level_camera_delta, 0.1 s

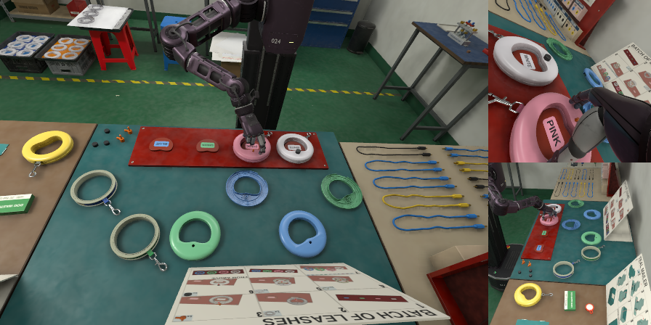R 94 603 589, 2 100 -4, 59 -4 -81, 81, tips 11 -13 102, 20 90 104, 5 89 105, -8 34 56, -18 33 50. Base. Camera 648, 8 77 63, 100 -10 0

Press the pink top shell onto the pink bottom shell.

R497504502499500499500t504505502i500500500m500503501r500501500l500500500 B500500500
